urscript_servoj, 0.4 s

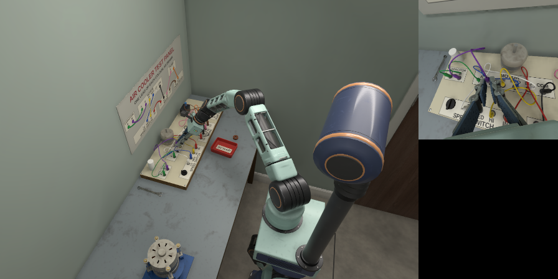R joints 52 60 11 75 40 40 -100, 611 -357 109, 55 24 -80, 39 -92 -1, 11. Torso joints 428. Base. Camera 94 608 1245, 23 -65 -72, -95 -32 -2
servoj([0.8992, 1.0536, 0.1980, 1.3029, 0.7033, 0.6914, -1.7494])
rq_move(235)
set_torso([0.428])
set_base([0.000, 0.000, 0.0000])

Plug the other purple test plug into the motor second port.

servoj([0.9255, 1.1105, 0.2340, 1.2776, 0.7176, 0.6787, -1.8063])
rq_move(255)
